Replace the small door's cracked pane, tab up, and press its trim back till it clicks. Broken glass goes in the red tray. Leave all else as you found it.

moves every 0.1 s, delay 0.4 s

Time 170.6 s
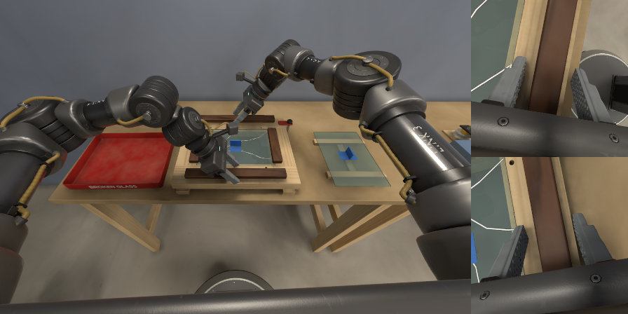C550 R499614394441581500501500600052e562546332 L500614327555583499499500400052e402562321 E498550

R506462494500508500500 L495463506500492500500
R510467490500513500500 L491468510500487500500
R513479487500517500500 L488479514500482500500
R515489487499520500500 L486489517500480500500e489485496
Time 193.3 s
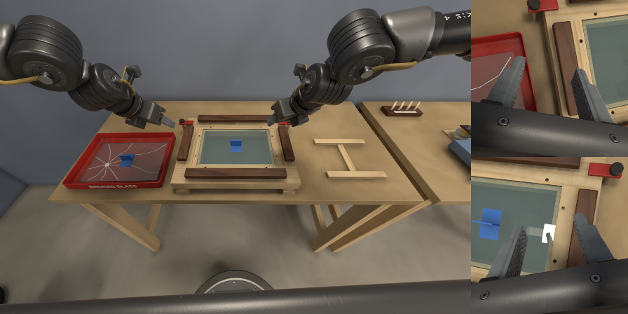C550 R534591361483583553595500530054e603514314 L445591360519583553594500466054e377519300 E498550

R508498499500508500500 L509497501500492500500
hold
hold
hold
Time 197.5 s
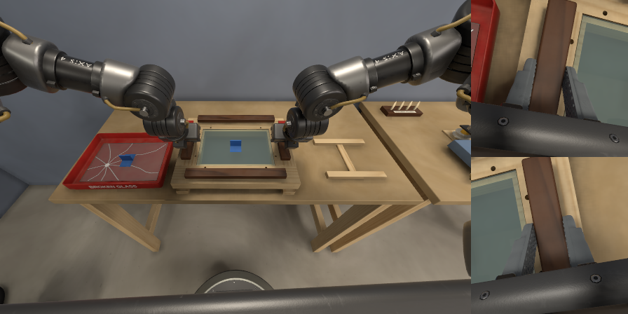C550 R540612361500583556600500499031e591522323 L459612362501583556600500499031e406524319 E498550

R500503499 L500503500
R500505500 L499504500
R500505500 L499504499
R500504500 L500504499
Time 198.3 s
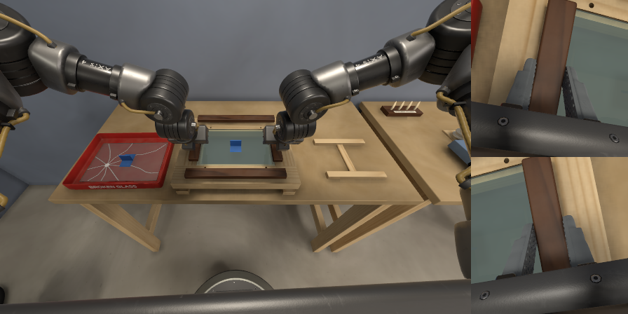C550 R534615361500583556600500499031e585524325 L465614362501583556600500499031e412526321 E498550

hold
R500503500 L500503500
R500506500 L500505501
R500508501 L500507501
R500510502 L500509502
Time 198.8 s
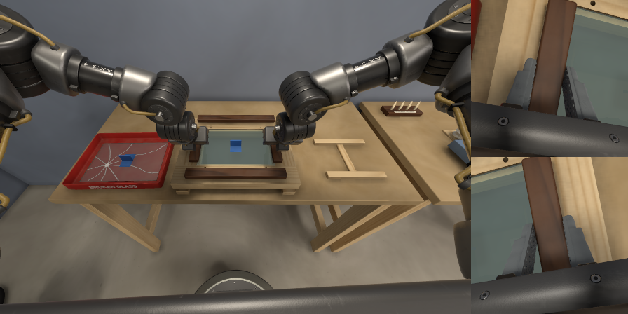C550 R534615361500583556600500499031e585524325 L465615362501583556600500499031e412527321 E498550

R500512503 L500512503
R500513503 L500513503
R500513504 L500513504
hold
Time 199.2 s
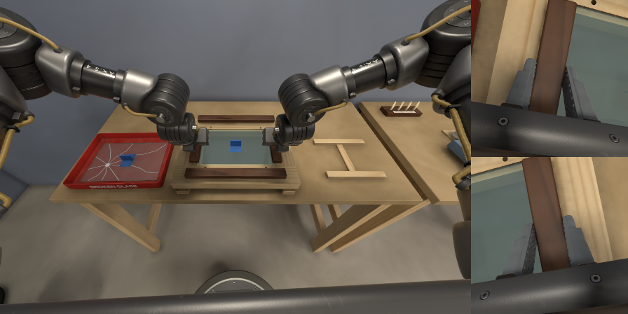C550 R534616362500582557600500499031e585526326 L465616362501582557600500499031e412528322 E498550

hold
R500509502 L500509503
R500506502 L500505502
R500502501 L500501501e502495499
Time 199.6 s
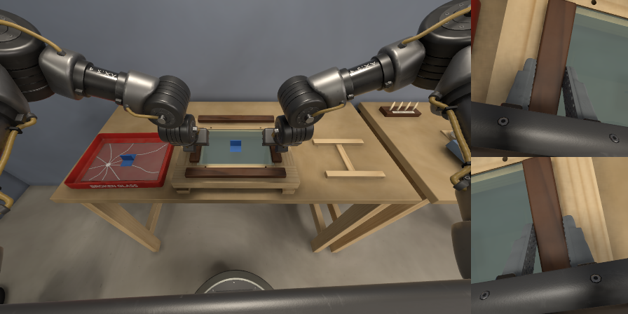C550 R534617363500582558600500499031e584527328 L465617363501582558600500499031e412529324 E498550

R500498500 L500498500
L500497500
hold
hold
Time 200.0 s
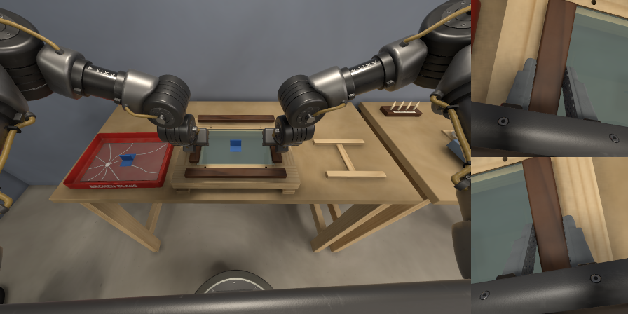C550 R534616362500582557600500499031e584526326 L465616362501582558600500499031e412528322 E498550

R500498500499500500521 L500497500500500500521
hold
hold
hold
hold
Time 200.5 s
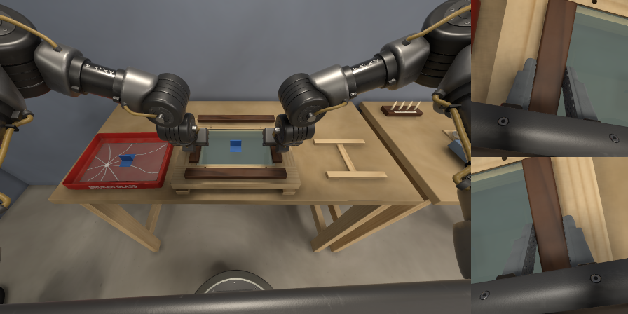C550 R534616361500583556600500499031e585525325 L465616361501583556600500499031e413527321 E498550

hold
R500495500 L500496500
R500487499 L500488500
R498475501501498500503e502480492 L502475498500502500503
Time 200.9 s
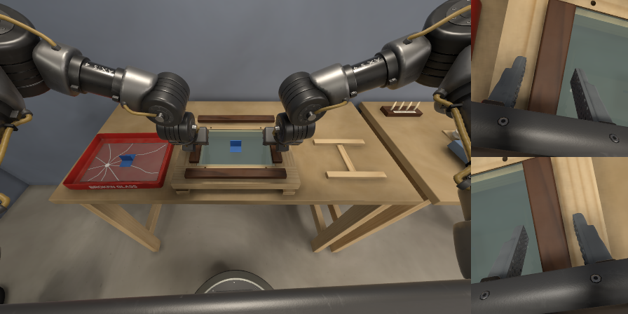C550 R534616361500583555600500499052e585525325 L465615362500583556600500499052e412526321 E498550

R495463504501495500500 L505463495500506500500
R490460509501490501500 L510460492501511499500
R485469512501484501500 L515469489501516499500
R482481515501481501500 L519480488502519499500
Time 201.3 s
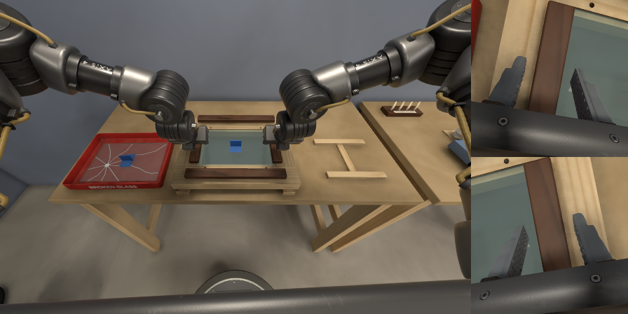C550 R534614361500583555600500499052e585523325 L465614362501583556600500499052e412525320 E498550

R481488517502480502500 L520488487501520498500e484496493
R481491517502479502500 L519491487501520498500
R481491516502479502500 L519491486501520498500
R481491515502480502500 L519491484502521498500
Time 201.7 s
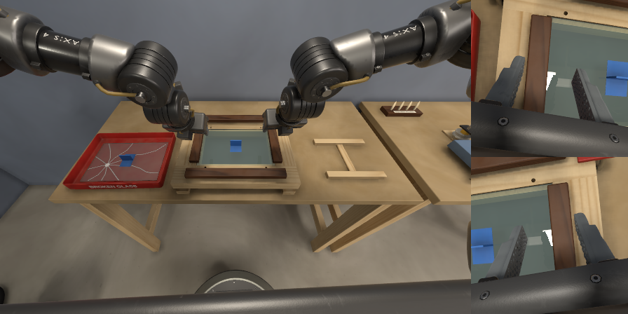C550 R531600364493583556599501512055e590516321 L468600359509582556599499486055e408517317 E498550

R481491515502480502500e506507500 L519491484502521498500
R480491515502480502500e504505500 L519491485501520498500
R481491515502480502500 L519491485501520498500
R481491514502479502500 L519491484501520498500
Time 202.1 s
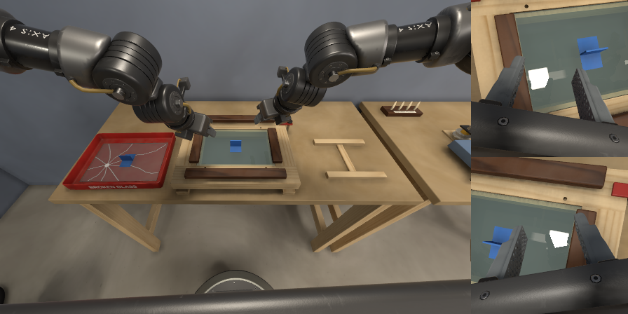C550 R523596371475581553592502539055e596519320 L476595353526581553591498459055e402516314 E498550

R482491514502479502500 L519492484502520498500
R482491514501480502500 L518491484502520498500
R482491514501480502500 L518491484501521498500
R481491514502480502500 L518491484501521498500e496502499
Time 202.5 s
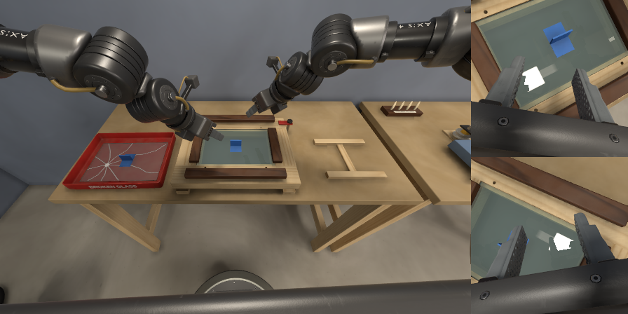C550 R515592377460579546578503563055e598521320 L484591347542579545576497435055e396518313 E498550

R482491514502480502500 L518491484501520498500e499502500
R482491513502480502500 L518491484502520498500e501502501
R483491513502480502500 L517491483501520498500e501503502
R483491513502480502500 L517491483501520498500e504502503
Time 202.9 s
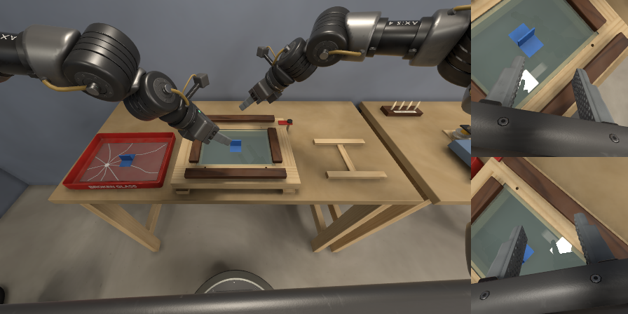C550 R508588382446577534557503582055e595524322 L491588341555577533555497416055e393521312 E498550

R483491513502480502500 L517491483501520499500e507503505
R484492512501481501500 L516492484502519499500e508502505
R486493511501484501500 L514493486501516499500e507500504
R491495507501489501500 L509495491501511499500e504499502
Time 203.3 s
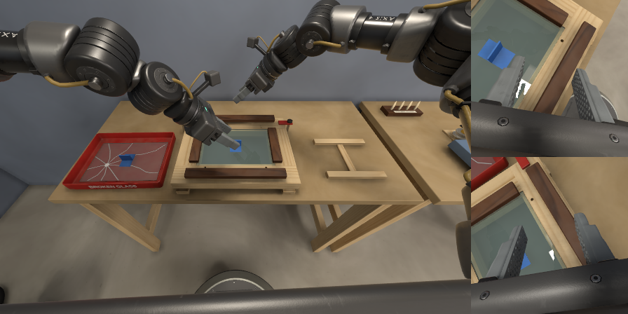C550 R501585388437575519531502595055e586525325 L498584334564575518529498404055e393522312 E498550

R495497503 L504497495500506499500
hold
hold
R501500500
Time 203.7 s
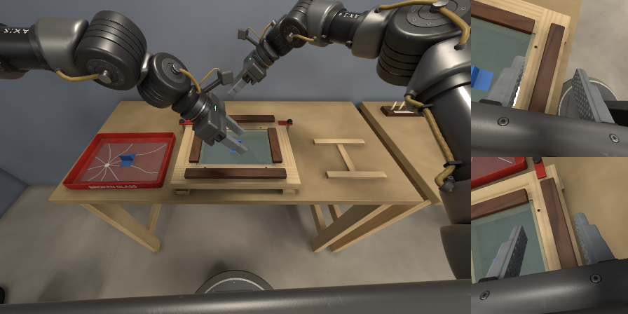C550 R495582393433574503506501600055e570526328 L505581328568574502504500400055e396522314 E498550

R501501500500500500497 L500502500500500500497
R502508500500500499500 L498508500500500501500
R504518500500500498500 L497518500500500503500
R507533500500500496500 L494534500500499506500
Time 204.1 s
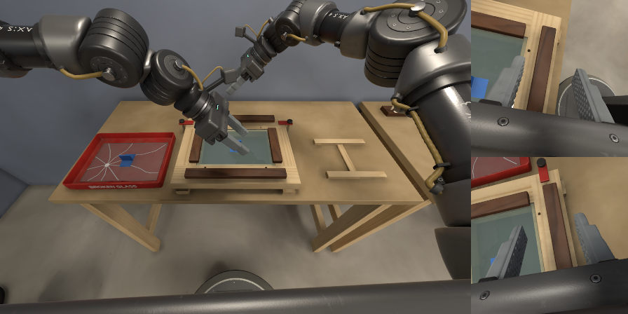C550 R493581394432573501501500600055e567527328 L506580327568573499499500400055e397522314 E498550

R510545501500500494500 L491546500500499508500
R511552501500500494500 L489552500500500509500
R510550501500500494500 L490550500500500509500e512515509
R507541500500500496500 L493541500500500507500
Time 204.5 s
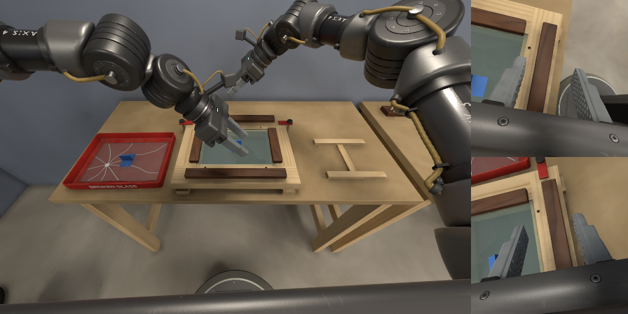C550 R494584394433574501501500600052e567528329 L505584327567574499499500400052e397524315 E498550

R504529499500500497500 L496530500501500504500
R502520499 L498521499
R500516499 L499516499
R500510500 L500509500
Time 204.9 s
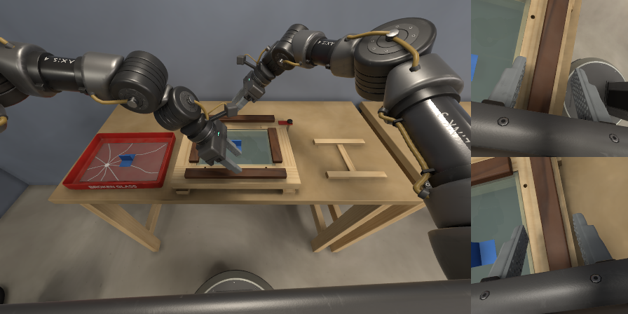C550 R498603394439579500501500600052e566536330 L501603327558581499499499400052e401530319 E498550

hold
R500500500 L500500500
R500499499501500500460 L500500499500500500460
R499499499501500500460 L499500499500500500460
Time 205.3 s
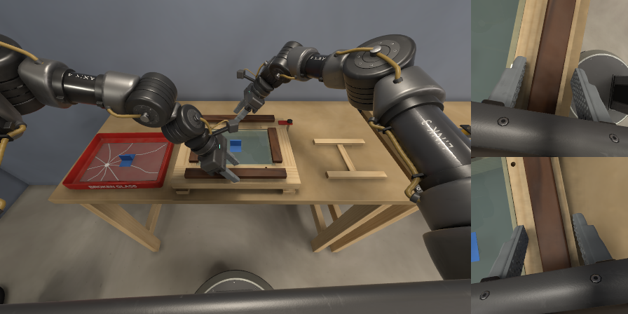C550 R499613394441581500501501600052e565541331 L500613327555583500499500400052e403535321 E498550

R500500500500500500460 L500500500500500500460
R500500500500500500465 L500500500500500500460
L500499500500500500465
hold
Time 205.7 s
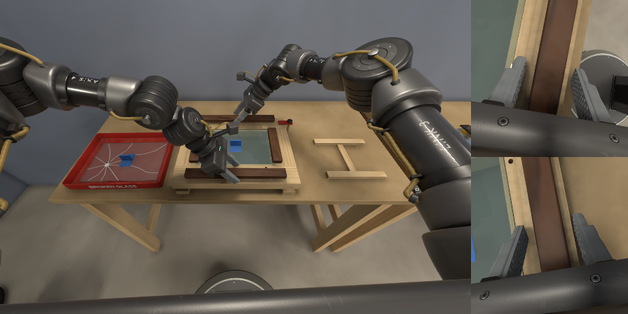C550 R499614394441581501501500600049e565542331 L500614327555583500499500400052e403536321 E498550

hold
R500497499 L500496502
R500494496 L500494505
R499494487 L500495512
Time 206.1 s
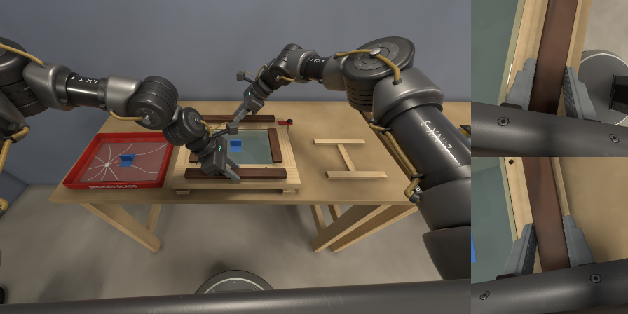C550 R499614394441581501501500600031e566541331 L500614327555583500499500400031e403536321 E498550

R499497479 L500498519
R500499478 L501499520
R500500484 L501500516
R500500491 L500501509
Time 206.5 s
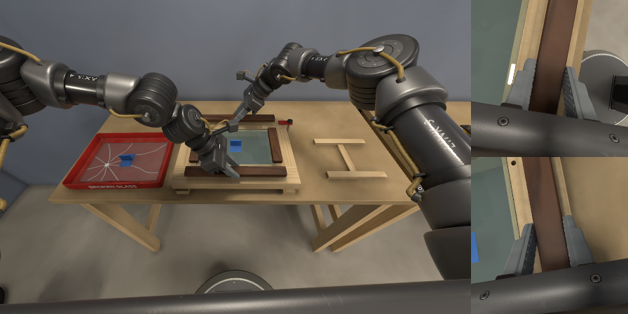C550 R499612393441581501501500600031e566540331 L500612328555583499499500400031e403535320 E498550

R500501496499500500500 L499502503
R500502499 L500503500
R499504500 L500503499
R500505500 L500504500
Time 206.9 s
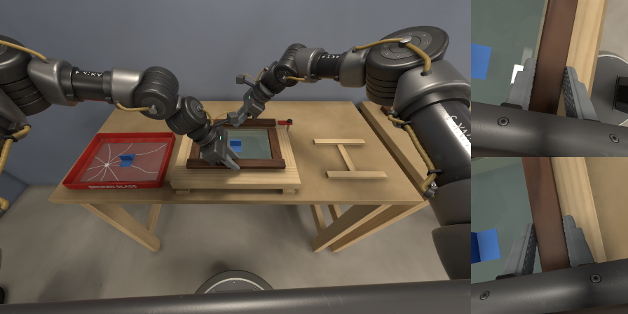C550 R499612386441581501501499600031e573537330 L500612335555583499499500400031e404536321 E498550

R500505499 L500504500
R500503499 L500504500
R500502500
R500501500 L500501500
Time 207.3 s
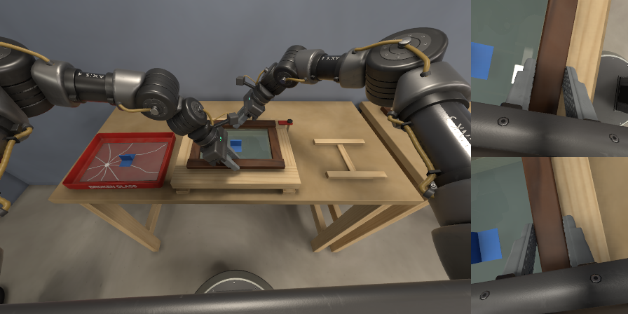C550 R499614385441581500501500600031e574538330 L500613335555583500499500400031e404537321 E498550

hold
hold
L500500500
hold
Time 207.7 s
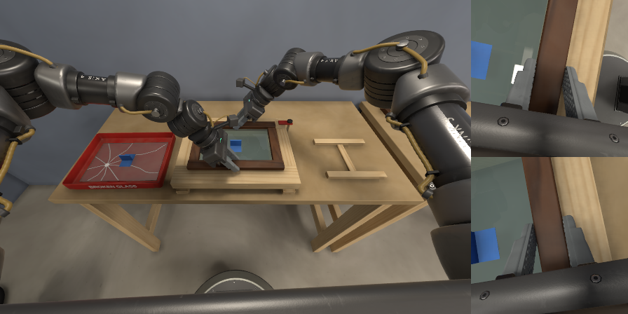C550 R499615385441581500501500600031e574539330 L500615336555583499499500400031e404538321 E498550

R500501500 L500501500
R500504500 L500504500
R499506500 L501506500
R498508500 L502508500
R497511500 L503510500
R497513500 L503512500
R496513500 L503513500
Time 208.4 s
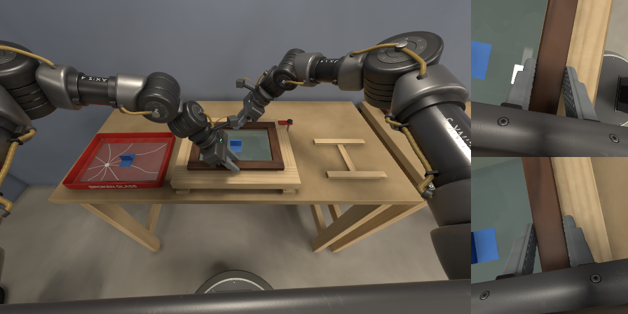C550 R499616385441581501501500600031e574539331 L500616336555583499499500400031e404538322 E498550

hold
L504513500
hold
hold
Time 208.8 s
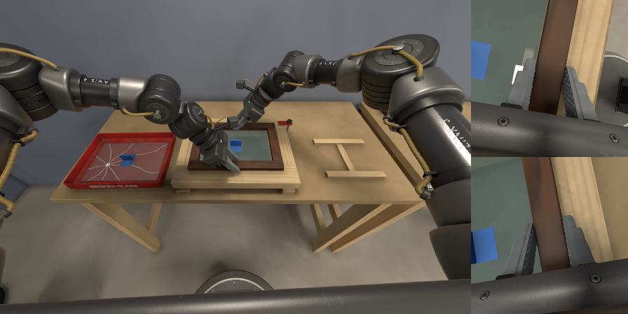C550 R499616386441581501501500600031e573540332 L501616337555583500499501400031e404539323 E498550

R497509500 L503509500
R498505500 L502505500
R499501500 L501501500
R500498500 L500498500
R500497500 L500497500
hold
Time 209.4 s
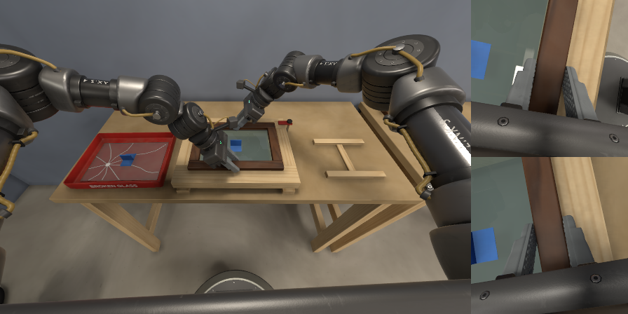C550 R499616386441580501501499600031e574540332 L501616337556583501499501400031e404540323 E498550

hold
R500497500500500500521 L500497500499500500521
hold
hold
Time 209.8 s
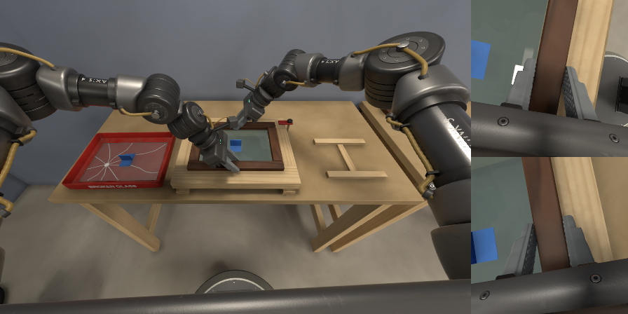C550 R499616385441581501501500600031e574539330 L500616335555583500499500400031e404539321 E498550

L500497500500500500500
hold
hold
R500501499
hold
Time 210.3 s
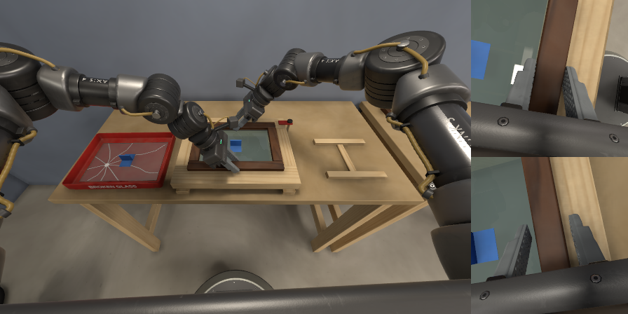C550 R499615385441581501501500600051e574539330 L500616335555583500499500400031e404539321 E498550

hold
hold
R500496500 L500497500
R500488500 L500490499e500488498
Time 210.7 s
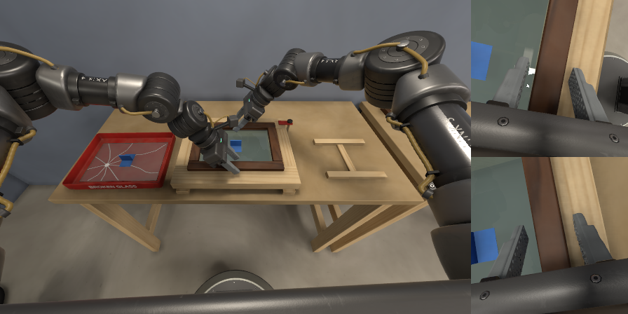C550 R499615385441581501501500600052e574539330 L501615336556583500499500400052e404538321 E498550

R502474499 L499478499e499481496
R504460496500501500500 L498466499
R512454489500503500540 L492460502500498500540
R523460479500505500540 L482461504500496500540
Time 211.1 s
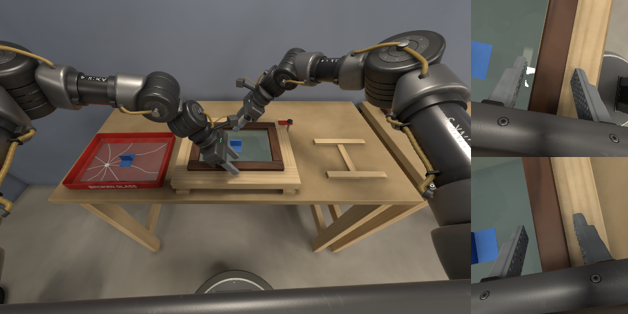C550 R499614385441581501501500600052e574539330 L500614336555583499499500400052e404538321 E498550

R534470470500507500540 L471467507500493500540
R540479465499509499540 L463475509500492499540
R541483464499509499528 L459481511500491499540
R541485464499509499500 L457484512500490499529
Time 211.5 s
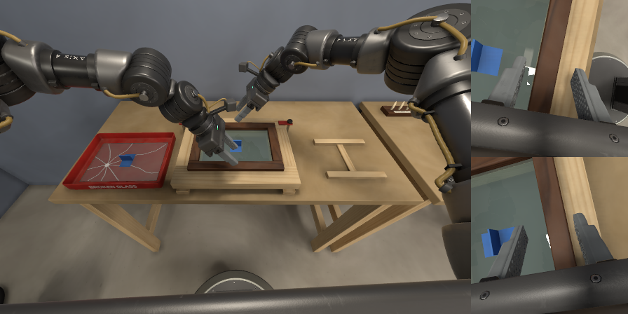C550 R502600382441581503504500600061e578530328 L498602336555583501501500400052e402530319 E498550

R541485464500509499500 L456484511500490500500e467492476
R542486463500509499500 L456484511500490500500e467492474
R542486463499509500500 L457484511500490500500e470495475
R541486464499509500500 L457485511500491499500e472497475
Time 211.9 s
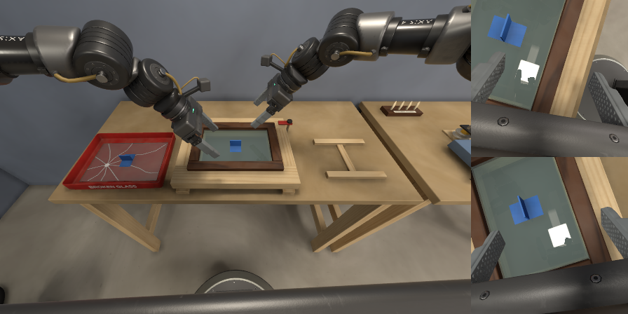C550 R517591369442581510516500599110e599521319 L483592340556583507512500401102e389524311 E498550

R535488470499508499500 L463487510500492499500
R525491479499505499500 L473491507500494500500
R515495488499503499500 L484494504500496500500
R507499495
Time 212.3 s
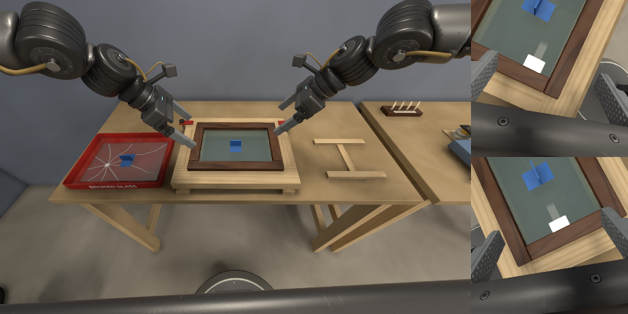C550 R534585354444581517529500596110e619518306 L466585345555582515526500403110e376522302 E498550

hold
hold
L500500500
hold
